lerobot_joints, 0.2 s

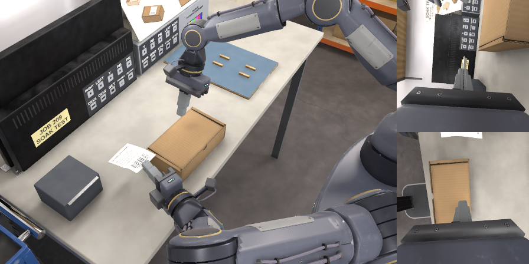R joints -21 63 -8 58 6 60 105, 605 29 122, 0 31 -95, 100 -1 0, 0. L joints 48 59 25 116 -50 -61 64, 564 232 112, 95 -31 -4, -4 0 -100, 0. Torso joints 582. Base. Camera 156 657 875, 36 -57 -74, -83 -56 3
{"right_j1.pos": -21.0, "right_j2.pos": 62.9, "right_j3.pos": -7.9, "right_j4.pos": 58.3, "right_j5.pos": 6.0, "right_j6.pos": 59.6, "right_j7.pos": 104.8, "right_grip.pos": 0, "left_j1.pos": 48.0, "left_j2.pos": 59.4, "left_j3.pos": 24.5, "left_j4.pos": 115.8, "left_j5.pos": -50.1, "left_j6.pos": -61.2, "left_j7.pos": 63.6, "left_grip.pos": 0, "t1.pos": 581.5, "forward.pos": 0.0, "left.pos": 0.0, "turn_left.pos": 0.0}

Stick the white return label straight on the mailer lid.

{"right_j1.pos": -21.0, "right_j2.pos": 62.8, "right_j3.pos": -7.9, "right_j4.pos": 58.4, "right_j5.pos": 5.9, "right_j6.pos": 59.5, "right_j7.pos": 104.8, "right_grip.pos": 0, "left_j1.pos": 44.2, "left_j2.pos": 63.7, "left_j3.pos": 25.3, "left_j4.pos": 120.2, "left_j5.pos": -44.7, "left_j6.pos": -67.0, "left_j7.pos": 54.5, "left_grip.pos": 0, "t1.pos": 581.5, "forward.pos": 0.1, "left.pos": 0.0, "turn_left.pos": 0.0}
